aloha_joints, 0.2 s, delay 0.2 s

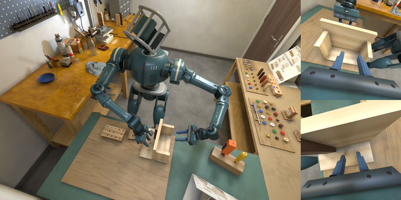R joints 83 3 -97 72 -83 58 -27, 474 138 87, -1 42 -91, 100 5 1, 33. L joints 52 79 -62 93 -41 73 -88, 415 310 159, 3 -82 -57, -100 -3 0, 40. Torso joints 389. Base. Camera 904 227 978, -66 -14 -74, -27 96 5
[0.914, 1.379, -1.080, 1.631, -0.714, 1.269, -1.544, 0.36, 1.456, 0.044, -1.699, 1.260, -1.456, 1.005, -0.464, 0.30, 0.389, 0.000, 0.000, 0.000]

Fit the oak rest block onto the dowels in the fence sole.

[0.911, 1.378, -1.082, 1.629, -0.713, 1.267, -1.549, 0.36, 1.504, 0.313, -1.753, 1.624, -1.469, 1.004, -0.452, 0.83, 0.390, 0.000, 0.000, 0.000]
